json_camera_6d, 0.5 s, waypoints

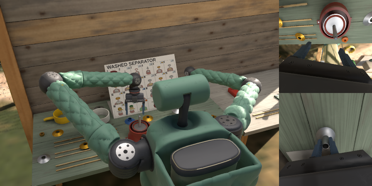R 386 16 2090, 1 84 54, 41 49 -77, 23. L -28 122 1630, 2 97 24, 100 -2 0, 92. Base. Camera 1199, -2 -84 -54
{"right": {"position": [0.386, 0.016, 2.090], "rotation": [0.914, -0.227, 0.336, 0.405, 0.493, -0.770], "gripper": 0.023}, "left": {"position": [-0.028, 0.122, 1.630], "rotation": [-0.007, -0.239, 0.971, 1.000, -0.021, 0.002], "gripper": 0.092}, "base": [0.000, 0.000, 0.000]}

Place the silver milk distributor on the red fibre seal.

{"right": {"position": [0.392, -0.025, 2.001], "rotation": [0.804, -0.329, 0.495, 0.594, 0.432, -0.678], "gripper": 0.013}, "left": {"position": [-0.102, 0.201, 1.608], "rotation": [0.319, -0.335, 0.886, 0.947, 0.162, -0.279], "gripper": 0.096}, "base": [0.000, 0.000, 0.000]}
